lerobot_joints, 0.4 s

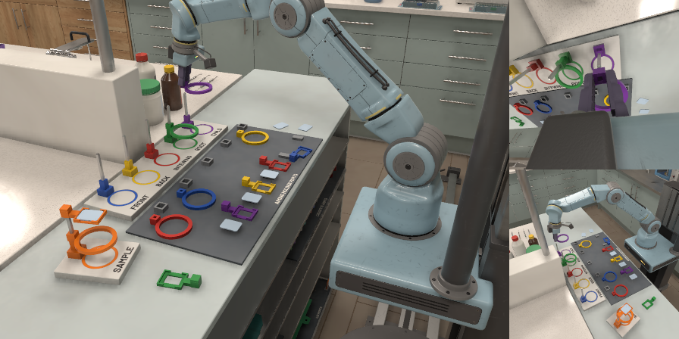R joints 8 42 -6 62 -15 78 -35, 708 -109 1062, 18 1 -98, -1 -100 -2, 16. Torso joints 503. Camera 20 972 1529, 34 -79 -51, -92 -39 -2
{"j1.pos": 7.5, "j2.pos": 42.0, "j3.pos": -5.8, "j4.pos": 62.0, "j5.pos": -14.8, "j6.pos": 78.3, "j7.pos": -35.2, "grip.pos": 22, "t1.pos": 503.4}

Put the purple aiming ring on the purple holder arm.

{"j1.pos": 7.4, "j2.pos": 42.1, "j3.pos": -5.7, "j4.pos": 63.7, "j5.pos": -14.1, "j6.pos": 76.2, "j7.pos": -34.4, "grip.pos": 0, "t1.pos": 503.4}
